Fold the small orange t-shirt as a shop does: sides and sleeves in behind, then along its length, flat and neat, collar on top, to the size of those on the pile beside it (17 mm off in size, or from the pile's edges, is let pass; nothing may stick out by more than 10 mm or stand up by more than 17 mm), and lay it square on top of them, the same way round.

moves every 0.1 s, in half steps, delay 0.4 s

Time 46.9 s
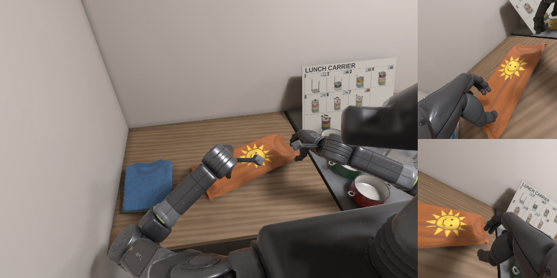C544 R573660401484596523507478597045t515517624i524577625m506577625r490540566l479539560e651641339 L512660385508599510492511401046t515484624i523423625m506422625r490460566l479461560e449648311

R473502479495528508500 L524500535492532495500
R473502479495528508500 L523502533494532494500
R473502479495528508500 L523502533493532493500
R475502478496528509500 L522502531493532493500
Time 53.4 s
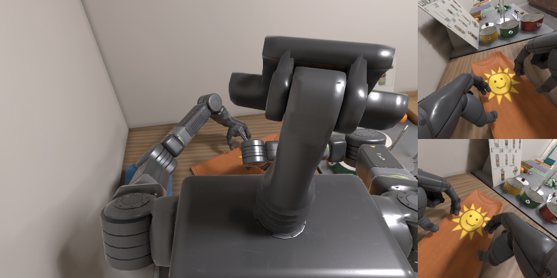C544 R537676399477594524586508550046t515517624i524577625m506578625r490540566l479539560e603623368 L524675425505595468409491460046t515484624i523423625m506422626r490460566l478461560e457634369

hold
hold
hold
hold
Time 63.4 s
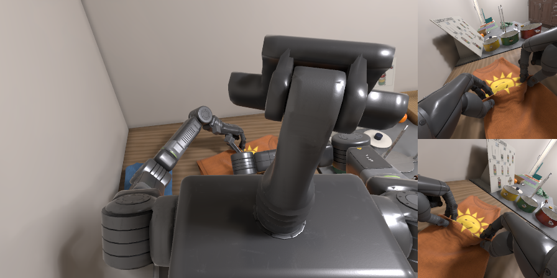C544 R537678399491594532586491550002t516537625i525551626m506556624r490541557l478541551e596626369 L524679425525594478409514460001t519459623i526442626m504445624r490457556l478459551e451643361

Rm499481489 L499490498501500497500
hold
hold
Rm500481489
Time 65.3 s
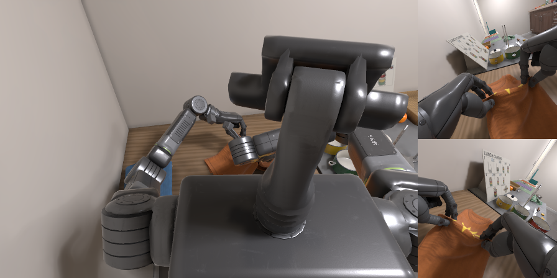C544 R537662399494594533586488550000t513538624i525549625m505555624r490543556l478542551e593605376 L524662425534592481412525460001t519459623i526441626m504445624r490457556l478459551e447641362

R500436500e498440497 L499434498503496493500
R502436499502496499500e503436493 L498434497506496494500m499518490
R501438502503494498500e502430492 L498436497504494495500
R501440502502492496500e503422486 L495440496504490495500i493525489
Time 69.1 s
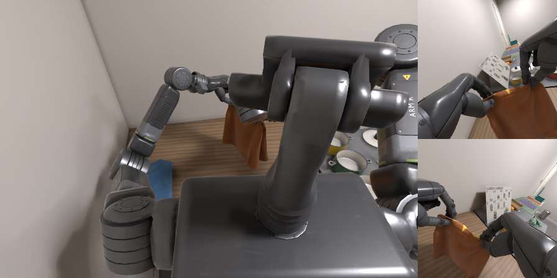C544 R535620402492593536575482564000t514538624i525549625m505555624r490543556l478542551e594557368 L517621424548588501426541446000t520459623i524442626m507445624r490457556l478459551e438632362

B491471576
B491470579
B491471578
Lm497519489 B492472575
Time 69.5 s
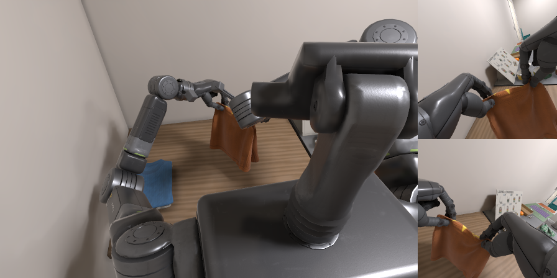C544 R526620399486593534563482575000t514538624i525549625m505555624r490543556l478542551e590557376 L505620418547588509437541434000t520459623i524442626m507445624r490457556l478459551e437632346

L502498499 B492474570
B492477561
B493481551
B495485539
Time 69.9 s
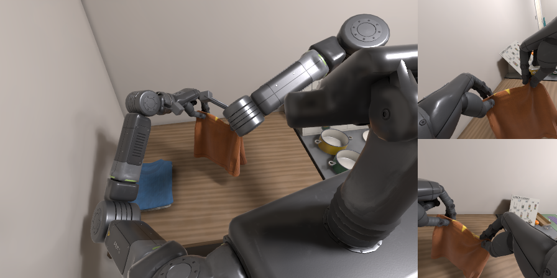C544 R514620394479593530545482588000t514538624i525549625m505554624r490543556l478542551e582557386 L489620408544588520453541422000t519459623i524442626m507445624r490457556l478459551e439632322

B497490527
Rt507544474 B499495513
hold
hold
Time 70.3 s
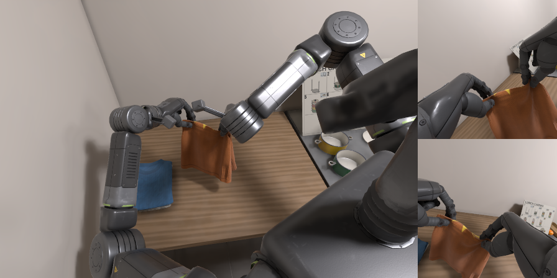C544 R506620388474593526529482594000t514538624i525549625m505554624r490543556l478542551e574557392 L479620398540588527467541415000t519459623i524442626m507445625r490457556l478459551e445632303

hold
hold
hold
hold
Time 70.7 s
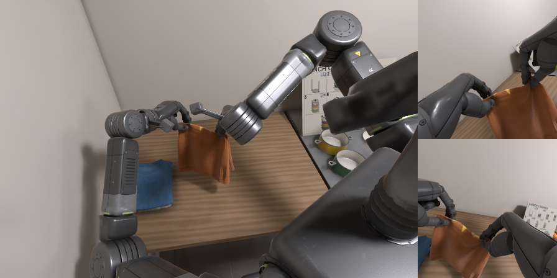C544 R505620387473593525525482595000t514538624i525549625m505554624r490543556l478542551e571557394 L477620396539588528470541414000t519459623i524442626m507445625r490457556l478459551e448632299

hold
hold
hold
hold
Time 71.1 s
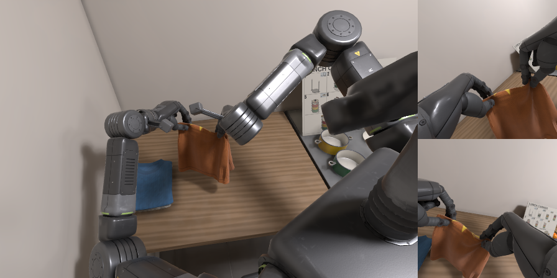C544 R505620387473593525526482595000t514538624i525549625m505554624r490543556l478542551e571557394 L477620396539588528470541414000t519459623i524442626m507445625r490457556l478459551e447632299

hold
hold
hold
hold
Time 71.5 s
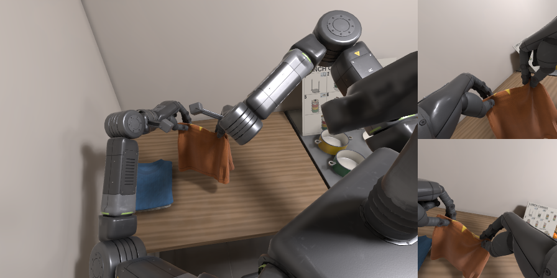C544 R505620387473593525526482595000t514538624i525549625m505554624r490543556l478542551e571557394 L477620396539588528470541414000t519459623i524442626m507445625r490457556l478459551e448632299

hold
hold
hold
hold
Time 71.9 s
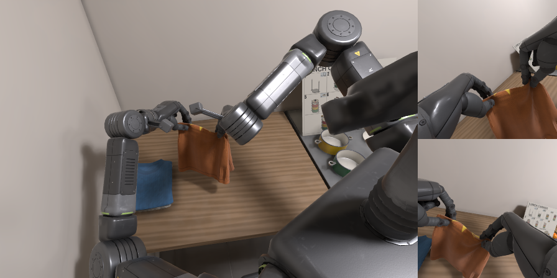C544 R505620387473593525526482595000t514538624i525549625m505554624r490543556l478542551e571557394 L477620396539588528470541414000t519459623i524442626m507445625r490457556l478459551e448632299

hold
R494496506500498500500 L495496503501496502500
R487494513500494500500 L485494507504492502500
R478492521502492499500 L477492512504488502500
R473492524503490501500 L470490516507486503500
R468490529503490501500 L467490518507484503500
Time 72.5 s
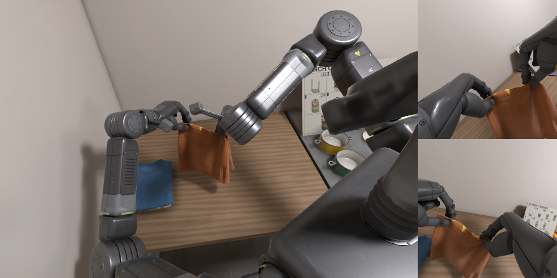C544 R505620387473593525526482595000t514538624i525549625m505554624r490543556l478542551e571557394 L477620396539588528470541414000t519459623i524442626m507445625r490457556l478459551e448632299

R463490532501488502500 L462490519508482505500
R461490536502486499500 L459490521508482505500
R458490538503486501500e498504501 L455488523509480506500
R454490540503486501500e494502499 L452490525509478506500
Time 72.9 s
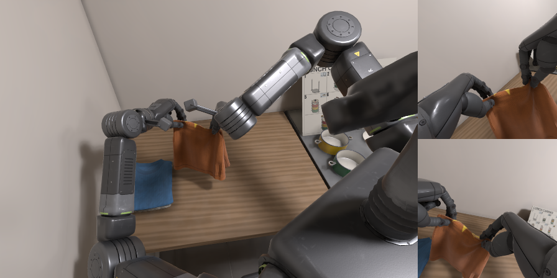C544 R501619390472593524521481596000t514538624i525549625m505554624r490543556l478542551e571557394 L473620398536588533475543413000t519459623i524442626m507445625r490457556l478459551e447632298

R450490540503484501500 L450490526508476509500t503461477
R448492542503484501500 L449492527508476509500
R447494544503484501500 L447494528508474509500
R446494545503484501500 L448494530509474506500i494526488
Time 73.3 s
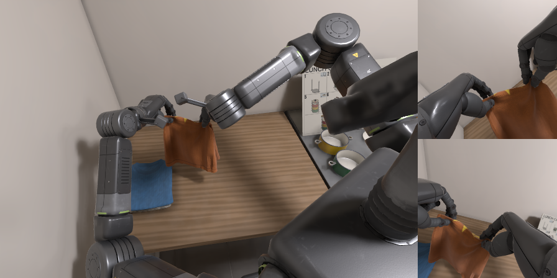C544 R491618398470593523512480597000t514538624i525549625m505554624r490543556l478542551e571558395 L463618403527587542485547413000t519459623i524442627m507445625r490457556l478459551e446631298

R445494544503484501500e483514499 L446494531510474508500
R444496542504484502500e479514497 L445496529508476509500t503460476
R445498541504484502500e476516496 L447498528508476509500
R447500540504484502500e475520497 L450500526507476507500m497520488
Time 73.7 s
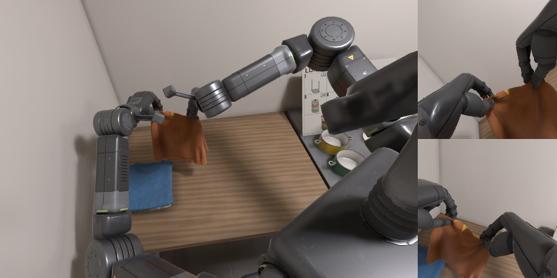C544 R481617406468593521502479598000t514538624i525549625m505554624r490543556l478542551e570560395 L452617409516586549497550414000t519459623i524442626m507445625r490457556l478459551e446630299

R449500539503486501500 L452502525505476509500
R450500538504486502500 L454502524505478509500
R453504534503488501500 L455504523505478509500
R454504533504488502500 L459504521505480509500
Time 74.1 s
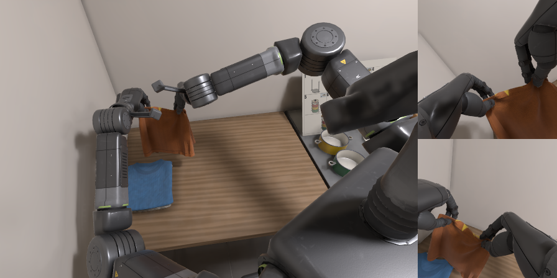C544 R470617414466592519492477597000t514538624i525549625m505554624r490543556l478542551e566563395 L441617415503583555508555417000t519459624i526442627m507445625r490457556l478459551e447629301

R457504529503490501500 L460504520505480509500
R463504528504490502500 L464502518503482508500
R467504523503490501500 L468502517503484508500
R470504521503492501500e475516487 L473502514501486506500
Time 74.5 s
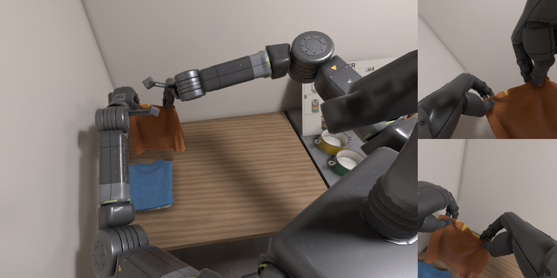C544 R460617422465592518484475596000t514538624i525549625m505554624r490543556l478542551e561567394 L431618420491581557517558420000t519459624i526442627m507445625r490457556l478459551e449628303

R473502517501494502500 L477506512503488505500
R478502514501496502500 L482504509502490503500
R486500511501496502500 L485502507502492503500
R493500507 L491498505
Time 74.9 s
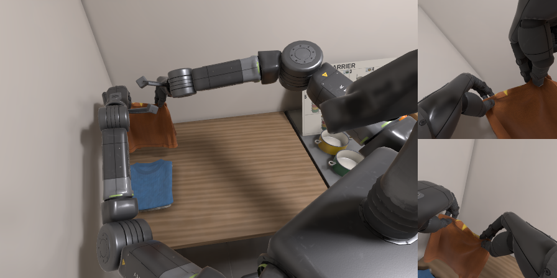C544 R452619427463591517478474594000t514538624i525549625m505554624r490543556l478542551e556572392 L424619423481580557522560423000t519459624i526442627m507445625r490457556l478459551e450627307

R499498503501498502500
hold
L503498498
hold
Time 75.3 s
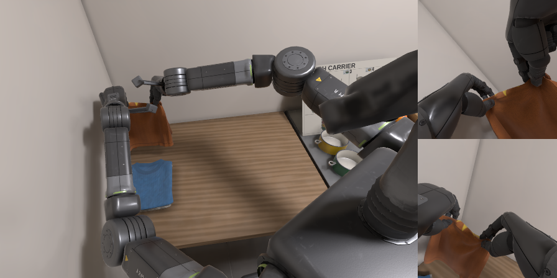C544 R448620430462591516475473593000t514538624i525549625m505554624r490543556l478542551e551575390 L420620425476579557525562425000t519459624i526442627m507445625r490457556l478459551e452627309

R503498498
hold
hold
hold
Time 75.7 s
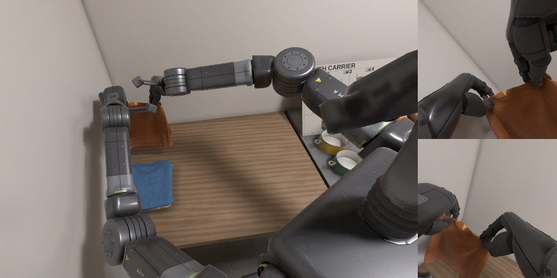C544 R447620430462591516475473593000t514538624i525549625m505554624r490543556l478542551e551575390 L419620425475579557526562426000t519459624i526442627m507445625r490457556l478459551e452627309

hold
hold
hold
hold
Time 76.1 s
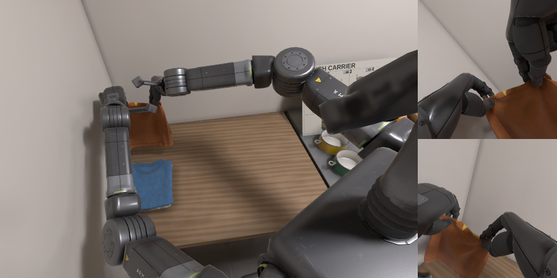C544 R447620430462591517475473593000t514538624i525549625m505554624r490543556l478542551e551575390 L419620425475579557526562426000t519459624i526442627m507445625r490457556l478459551e452627309

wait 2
R502504499 L502504499
R501510497 L501510497
R501520497 L499520498
R500522496 L498522497
R500526496 L498526497
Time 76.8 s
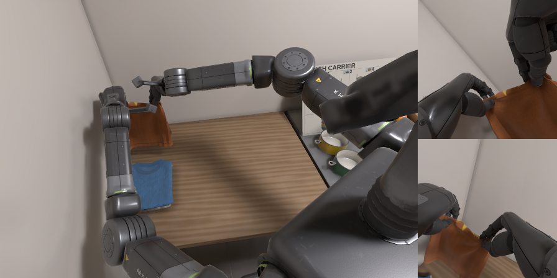C544 R447620430462591517475473593000t514538624i525549625m505554624r490543556l478542551e551575390 L419620425475579557526562426000t519459624i526442627m507445625r490457556l478459551e452627309

R499528494 L499526494
R500528496 L499528494498498501500
R500526493 L499526491
R502524487 L500524488
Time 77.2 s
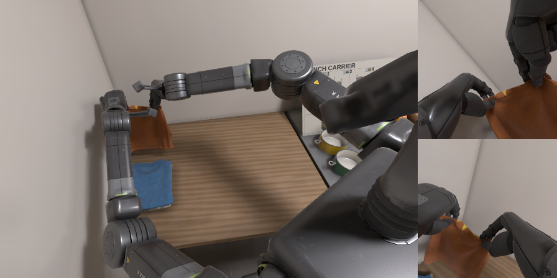C544 R447624430462591516475473593000t514538624i525549625m505554624r490543556l478542551e551577390 L419624425475579557526562426000t519459624i526442627m507445625r490457556l478459551e452629308

R503522479e496504498 L502520480
R506518468e493496497 L504518469
R507514458 L507514458
R508512453 L508514453
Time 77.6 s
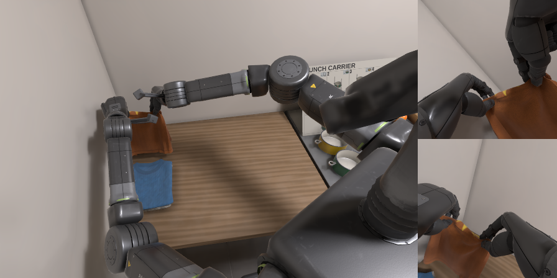C544 R446630429462591517475473593000t514538624i525549625m505554624r490543556l478542551e549580390 L418630424475579556526561425000t519459624i526442627m507445625r490457556l478459551e453632307

R509514450 L507514451
R509516454 L508516453
R508518455 L508518455
R509520457 L507520458
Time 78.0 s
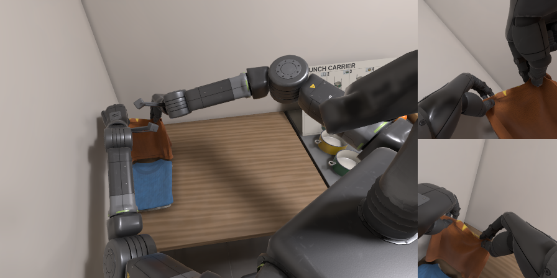C544 R446633423462591517475472593000t514538624i525549625m505554624r490543556l478542551e549580390 L418634418475579556526561425000t519459624i526442627m507445625r490457556l478459551e452636302

R509520457 L506520461
R507520463 L507518463
R507518465 L507518465
R507516470e491500494 L507516470
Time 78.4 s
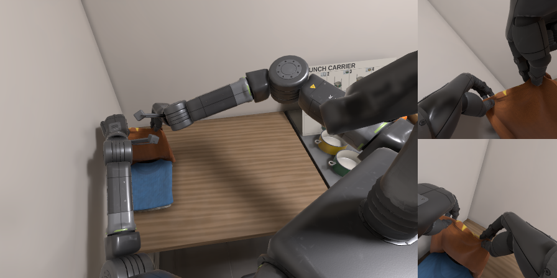C544 R447637414461591517475472593000t514538624i525549625m505554624r490543556l478542551e549580390 L420637409475579556526561425000t519459624i526442627m507445625r490457556l478459551e451642293

R508514471 L506514472
R507510477 L507510477
R506508480 L505508481
L505504490
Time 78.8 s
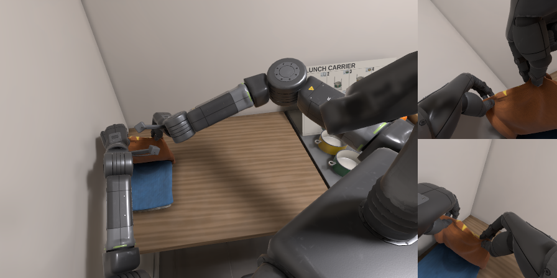C544 R448641407461591517475473593000t514538624i525549625m505554624r490543556l478542551e548581389 L420641402475579556526561425000t519459624i526442627m507445625r490457556l478459551e451646285

hold
hold
hold
hold
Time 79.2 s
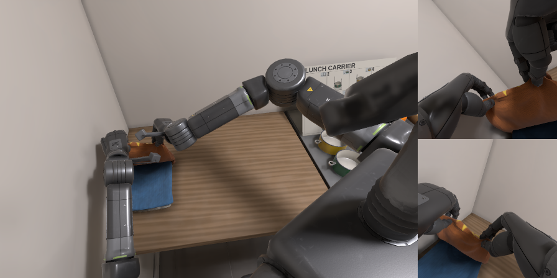C544 R449644402462591517475473593000t514538624i525549625m505554624r490543556l478542551e547581388 L421644398475579556526561425000t519459624i526442627m507445625r490457556l478459551e451648281

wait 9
R506502494 L506502494
R506508487e499518503 L506508487
R507516477e500530504 L507516477
R506520472e497534502 L506518472503500501500
R506524468502500499500e494534499 L506524468
R507526465e494540499 L507526465
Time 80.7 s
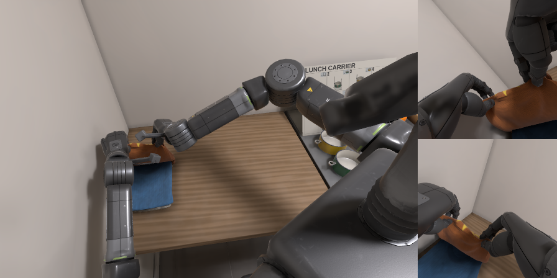C544 R449644402462591517475473593000t514538624i525549625m505554624r490543556l478542551e547582388 L421644398475579556526561425000t519459624i526442627m507445625r490457556l478459551e451649280

R508530460e497548499 L506530461
R509532457e496554498 L507532458
R509534454e497556495 L509534454
R508536453e497558492 L508536453
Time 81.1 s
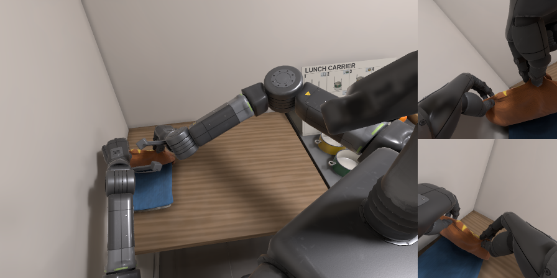C544 R450648397462591517475472593000t514538624i525549625m505554624r490543556l478542551e547587389 L422648393475578557526562426000t519459624i526442627m507445625r490457556l478459551e453651274

R509536450e495560489 L509538450
R509540450e495562484 L509540450
R510538451e496562482 L508538453
R508536453e497560480 L509536454
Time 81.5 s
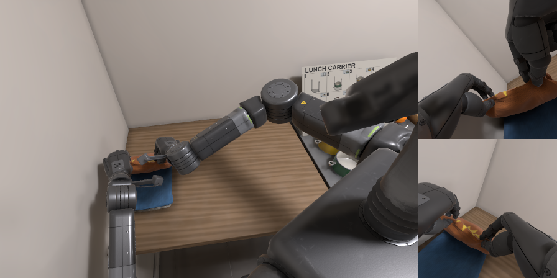C544 R451654390462591517475472593000t514538624i525549625m505554624r490543556l478542551e546597388 L423654385475578557526562426000t519459624i526442627m507445625r490457556l478459551e454654266

R508536453e498564478 L509536454
R508534455e497558476 L508534455
R510532459e501556476 L507530458
R509530461e501554476 L507528463
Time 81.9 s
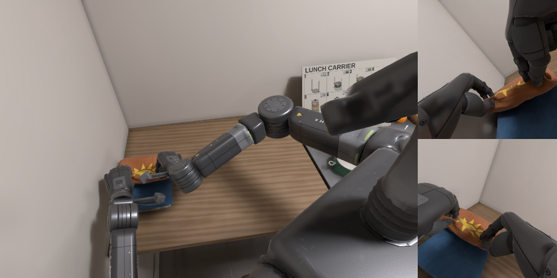C544 R453662380462591517475472593000t514538624i525549625m505554624r490543556l478542551e545608386 L425662376475578557526562426000t519459624i526442627m507445625r490457556l478459551e457656255

R507526465e503554475 L508524467
R504522469e503550475 L505524471
R506518475e505540478 L504518476
R505518478e505532481 L505516481
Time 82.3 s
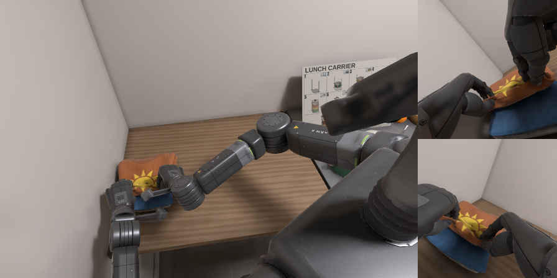C544 R454669372462591517475472593000t514538624i525549625m505554624r490543556l478542551e545620381 L426669367475578557526562426000t519459624i526442627m507445625r490457556l478459551e460657246

R505516485 L503510486
hold
R503512493
hold
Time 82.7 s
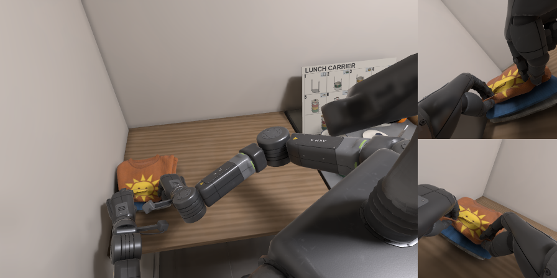C544 R454673367462591518475472593000t514538624i525549625m505554624r490543556l478542551e546629377 L427673362475578557525562426000t519459624i526442627m507445625r490457556l478459551e462657240

hold
hold
hold
hold
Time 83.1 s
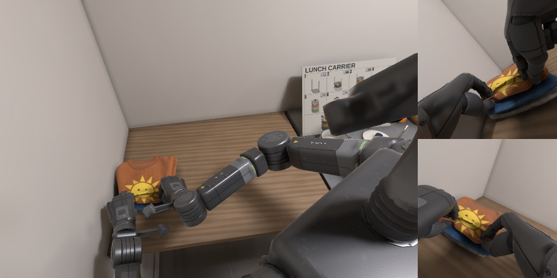C544 R455673365462590519476471592000t514538624i525549625m506556624r490543556l478542551e546631376 L427674360474578558525563427001t519459624i526442627m507445625r490457556l478459551e463657239

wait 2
R502502496496498500500 L501496502496500498500
R503492501494498501500 L501486506497500495500
R503482505492500503500 L501474509496500493500
R502472511493502504500 L503464512497500492500
R504462514494502506500 L503454517499500494500
R503456517494502506500 L504452518499500491500
R505452520494502506500e507478519 L504448521499500491500
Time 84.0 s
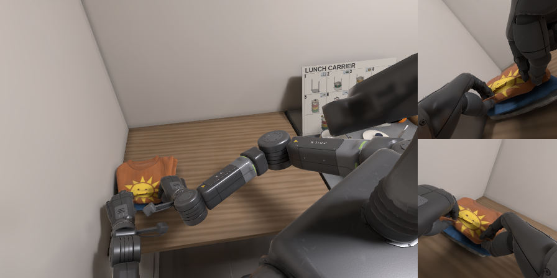C544 R455672365461590517475472593000t514538624i525549625m505555624r490543556l478542551e546631376 L427673360476579557527562426001t519459624i526443627m507445625r490457556l478459551e462657239

R505450523495502508500e508476521 L505448523503500489500
R504446526496504509500e509478523 L506446525504502488500
R505446527497504511500e511482521 L506446529508504486500
R507442534497504511500 L507442534509504485500
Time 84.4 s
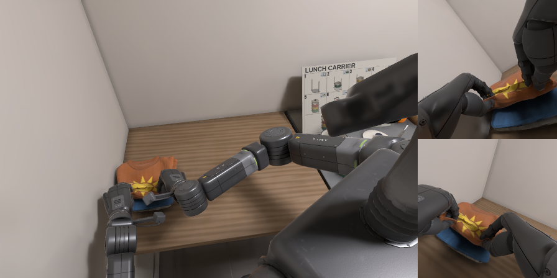C544 R455666368458590514478475594000t513538624i525549625m505555624r490543556l478542551e548629379 L427665363481581556530559425000t519460624i526443627m507445625r490457556l478459551e458654242

R509440537496504512500 L509440537512504485500
R510442543496506512500 L510442539514504484500
R511442545497506514500 L509442541514504484500
R511444548497506514500 L508446544513506483500
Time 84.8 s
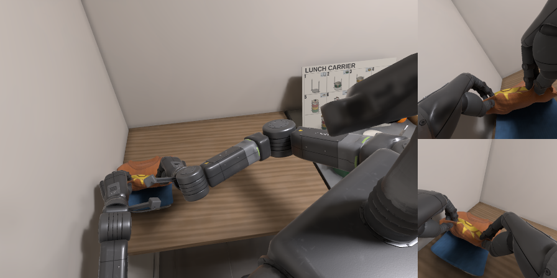C544 R455656373453587513481476595000t513538624i525549625m505555624r490543556l478542551e550625383 L428655369488580559533559427000t519460624i526443627m507445625r490457556l478459551e453652247

R510444550497506514500e522478524 L509446549513506483500
R509448553498506513500e522476524 L508450551511506484500t503459475
R510454550500506512500 L508454551510504486500
R507470534 L507470534506504491500
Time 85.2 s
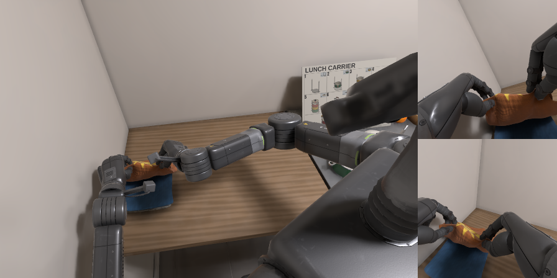C544 R456645381447584512487477596000t513538624i524548625m505555624r490543556l478542551e554622388 L430644377498575566538561431000t519459624i526443627m507445625r490457556l478459551e451650254

hold
hold
L503496498
R503498498
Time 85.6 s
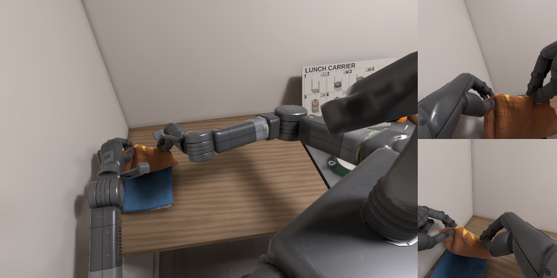C544 R457636391441579513492478597000t513538624i524548625m505555624r490543556l478542551e558618392 L431635387508570571541562433000t519459624i526443627m507445625r490457556l478459551e449648264

hold
hold
R504500500
L504498500
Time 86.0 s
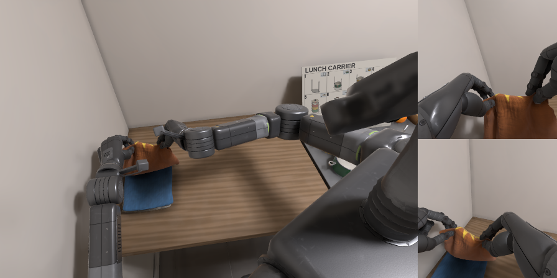C544 R457635391440579514492477597000t513538624i524548625m505555624r490543556l478542551e559618393 L431635387509570571542562434000t519459624i526443627m507445625r490457556l478459551e448648266

hold
hold
hold
R503496501 L503496501
